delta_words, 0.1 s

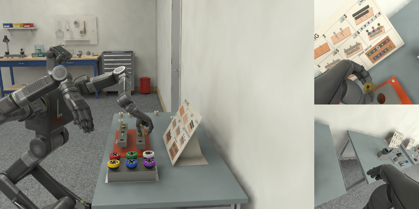R -304 386 1103, 0 100 1, 72 1 -70, 96, tips 15 -12 123, 21 106 124, 4 106 125, -13 107 122, -28 104 102. L -76 583 1531, 1 100 -1, -99 0 -10, 22, tips 15 -28 124, 24 -64 126, 6 -66 125, -10 -43 56, -22 -41 51. Base. Camera 706, 0 26 97, 100 1 0

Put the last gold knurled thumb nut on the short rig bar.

R tipaway 0 L left 25 down 1 away 14 tipaway 1 ccw 10 close 15t501484496i499508498m500508497r500500501l501501501 B500500500
